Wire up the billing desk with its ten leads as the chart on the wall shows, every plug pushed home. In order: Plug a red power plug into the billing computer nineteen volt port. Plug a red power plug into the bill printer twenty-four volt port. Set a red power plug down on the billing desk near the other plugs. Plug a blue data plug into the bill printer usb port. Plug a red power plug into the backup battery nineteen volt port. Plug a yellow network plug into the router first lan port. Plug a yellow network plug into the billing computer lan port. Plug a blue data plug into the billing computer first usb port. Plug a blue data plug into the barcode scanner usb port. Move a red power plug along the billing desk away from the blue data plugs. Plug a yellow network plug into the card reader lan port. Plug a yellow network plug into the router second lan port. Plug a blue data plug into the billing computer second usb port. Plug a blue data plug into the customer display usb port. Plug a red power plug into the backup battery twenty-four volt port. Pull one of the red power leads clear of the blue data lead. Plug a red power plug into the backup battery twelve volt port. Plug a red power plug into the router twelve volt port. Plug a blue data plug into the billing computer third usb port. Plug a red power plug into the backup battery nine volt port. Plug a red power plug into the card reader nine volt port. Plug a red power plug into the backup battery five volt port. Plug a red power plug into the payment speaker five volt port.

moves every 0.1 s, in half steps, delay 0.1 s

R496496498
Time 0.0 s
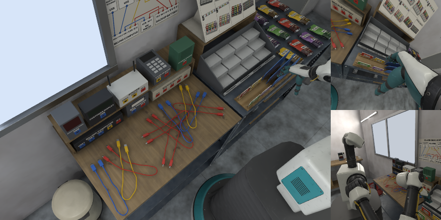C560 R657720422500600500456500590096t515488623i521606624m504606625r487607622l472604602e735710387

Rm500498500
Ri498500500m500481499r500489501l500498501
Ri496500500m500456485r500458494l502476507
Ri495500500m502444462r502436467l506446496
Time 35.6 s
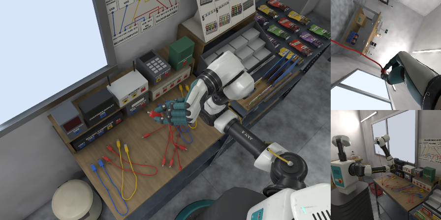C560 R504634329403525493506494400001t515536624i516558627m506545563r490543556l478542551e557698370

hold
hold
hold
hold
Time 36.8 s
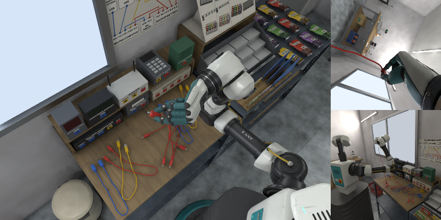C560 R504634329403525493506494400001t515536624i516558627m506545563r490543556l478542551e557698370

hold
hold
hold
hold
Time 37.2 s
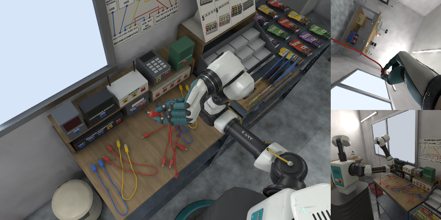C560 R504634329403525493506494400001t515536624i516558627m506545563r490543556l478542551e557698370

hold
hold
hold
hold
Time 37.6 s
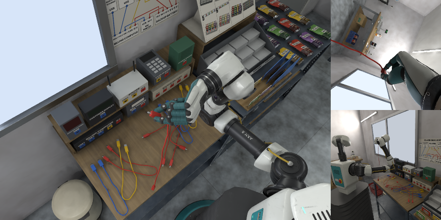C560 R504634329403525493506494400001t515536624i516558627m506545563r490543556l478542551e557698370

hold
hold
hold
hold
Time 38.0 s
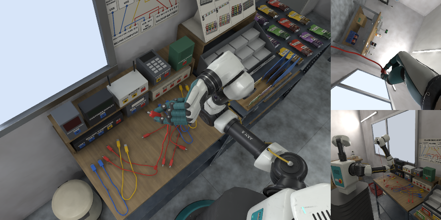C560 R504634329403525493506494400001t515536624i516558627m506545563r490543556l478542551e557698370

hold
R485502495496498498500
R469510493490496497500
R450516485481492496500
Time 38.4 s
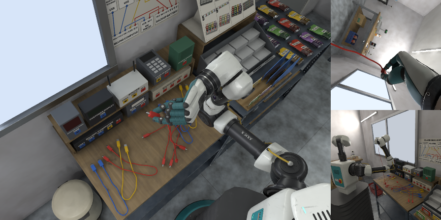C560 R501636329404525490507490401001t515536624i516558627m506545563r490543556l478542551e556700368

R440518478476490496500
R429522471470488497500
R418528468467488495500
R415542470467490493500
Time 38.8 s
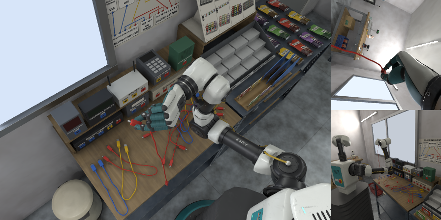C560 R486641324406525477515470406001t515536624i516558627m506545563r490543556l478542551e548709357

R419556474469494489500
R426572483472498485500i503485495
R435580490478502484500
R443590498484506481500
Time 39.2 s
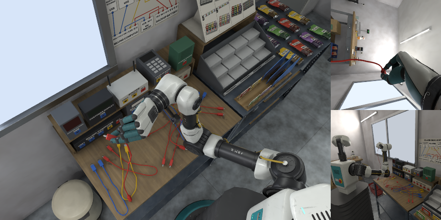C560 R472653320409529470514453413001t515536624i516558627m506545563r490543556l478542551e545717347

R452594503488506481500
R463596512494508480500t502515495i501484494
R472598519496512480500t502514496i501485495
R479598528500514480500i502486495
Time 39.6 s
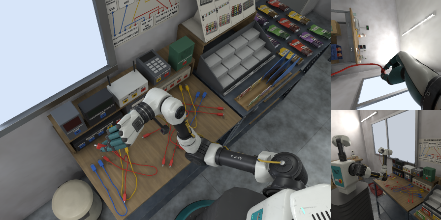C560 R462676323412540473500445417001t515535624i516558626m506545563r490543556l478542551e548729339

R483598532502514480500
R487598535504514480500
R490598537504516480500
R492596537504516480500
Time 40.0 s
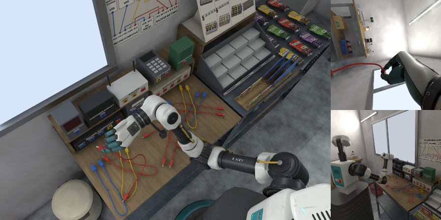C560 R459697331417552482484447417001t515535625i517558627m506545563r490543556l478542551e554736338

R494596537504516481500
R496596539504516481500
R500596540506516481500
R506594544508516481500
